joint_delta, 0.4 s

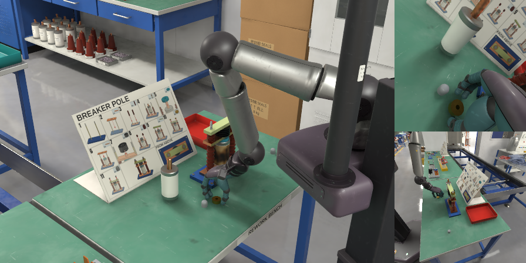R joints -50 76 -17 116 -2 -46 28, 395 202 819, 0 0 -100, 91 42 0, 42, tips 15 18 124, 24 75 126, 6 76 125, -10 40 63, -22 39 56. Torso joints 857. Camera -733 795 1756, 80 -37 -48, -42 -91 1

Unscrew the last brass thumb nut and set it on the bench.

R528371473568421546505491t500506500i499495500m500496500r500500503l501500503
